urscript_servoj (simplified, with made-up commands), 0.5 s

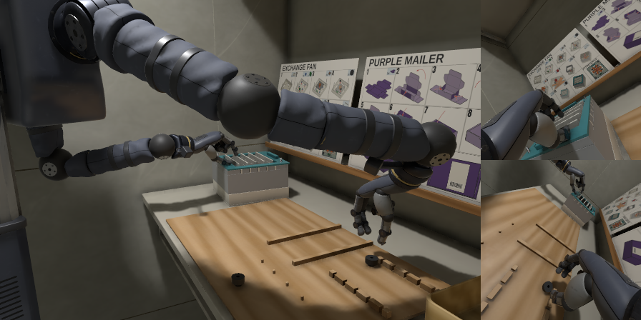R joints 17 63 -12 47 103 -86 -105, 403 -596 877, 0 0 -100, 41 91 0, 33, tips 15 23 124, 23 71 125, 6 70 125, -10 40 66, -22 39 60. L joints 6 2 -47 99 -56 -36 60, 525 -82 944, 70 -21 -69, -66 19 -73, 10, tips 15 -30 124, 15 -66 125, 6 -44 74, -10 -40 66, -21 -40 59. Torso joints 785. Base. Camera -275 -886 1189, 71 67 -22, 69 -73 -3
right: servoj([0.2936, 1.1052, -0.2095, 0.8288, 1.8039, -1.4961, -1.8276])
right: rq_move(168)
right: set_thumb([0.015, 0.023, 0.124])
right: set_index([0.023, 0.071, 0.125])
right: set_middle([0.006, 0.070, 0.125])
right: set_ring([-0.010, 0.040, 0.066])
right: set_little([-0.022, 0.039, 0.060])
left: servoj([0.1051, 0.0274, -0.8220, 1.7266, -0.9775, -0.6351, 1.0494])
left: rq_move(228)
left: set_thumb([0.015, -0.030, 0.124])
left: set_index([0.015, -0.066, 0.125])
left: set_middle([0.006, -0.044, 0.074])
left: set_ring([-0.010, -0.040, 0.066])
left: set_little([-0.021, -0.040, 0.059])
set_torso([0.785])
set_base([0.000, 0.000, 0.0000])

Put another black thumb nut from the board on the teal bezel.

right: servoj([0.4106, 1.0221, -0.2647, 0.6481, 1.7256, -1.5162, -1.9578])
right: set_middle([0.006, 0.071, 0.125])
right: set_little([-0.021, 0.039, 0.060])
left: servoj([0.1026, 0.0275, -0.8220, 1.7112, -0.9803, -0.6319, 1.0558])
left: rq_move(162)
left: set_thumb([0.015, -0.005, 0.126])
left: set_ring([-0.010, -0.040, 0.065])
set_base([0.000, 0.000, 0.0002])
